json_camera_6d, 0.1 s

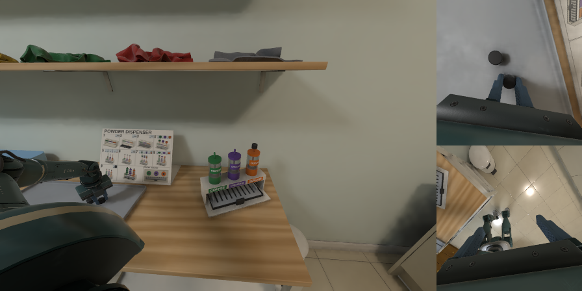R 422 17 93, 0 89 45, 83 25 -50, 110. L -549 253 684, -20 79 58, 62 -36 69, 25. Base. Head 34 27. Camera 554, 0 -89 -45
{"right": {"position": [0.422, 0.017, 0.093], "rotation": [0.562, -0.371, 0.739, 0.827, 0.253, -0.502], "gripper": 0.110}, "left": {"position": [-0.549, 0.253, 0.684], "rotation": [-0.758, -0.499, 0.420, 0.622, -0.361, 0.695], "gripper": 0.025}, "base": [0.000, 0.000, 0.000], "head": [0.597, 0.466]}

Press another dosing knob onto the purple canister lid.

{"right": {"position": [0.422, 0.017, 0.093], "rotation": [0.562, -0.371, 0.739, 0.827, 0.253, -0.502], "gripper": 0.110}, "left": {"position": [-0.549, 0.246, 0.680], "rotation": [-0.758, -0.499, 0.420, 0.622, -0.361, 0.694], "gripper": 0.014}, "base": [0.000, 0.000, 0.000], "head": [0.597, 0.466]}
